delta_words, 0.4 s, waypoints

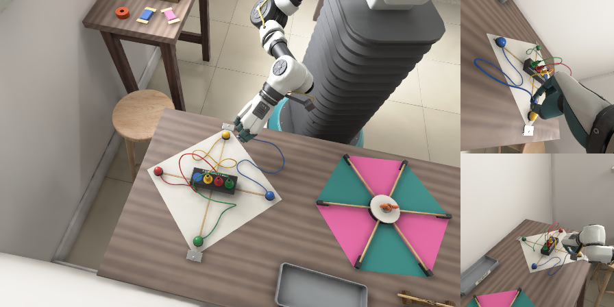R 72 714 431, -33 94 6, -45 -10 -89, 1, tips 15 35 124, 17 58 125, 7 44 63, -10 41 56, -22 41 51. Base. Camera 785, 4 89 46, 100 -4 0

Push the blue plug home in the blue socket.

R left 21 up 16 near 40 tipnear 11 cw 7 tipright 13 close 1t501512496i501488496m500501499r500501499l500501499 B500501499
